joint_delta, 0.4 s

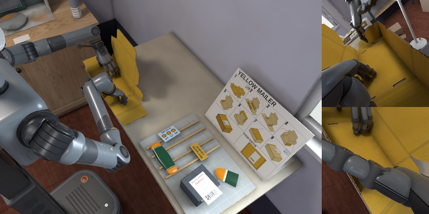R joints 27 19 -59 106 19 -93 61, 430 36 892, -35 -5 -94, 93 14 -35, 91, tips 123 0 31, 29 108 123, 6 107 124, -18 107 121. L joints 33 42 -28 68 89 -82 -88, 569 271 867, 3 -2 -100, 11 99 -2, 96, tips 18 9 122, 29 -106 123, 6 -107 125, -18 -107 121. Torso joints 757. Base. Camera 21 -731 2019, 41 42 -81, 71 -70 0

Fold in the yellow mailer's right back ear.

R459618555575520545445498t500500500i500496501m500500500r500500500 L506490482480480508501488t500499500i500500500m500507502r500500500 T499 B500500500
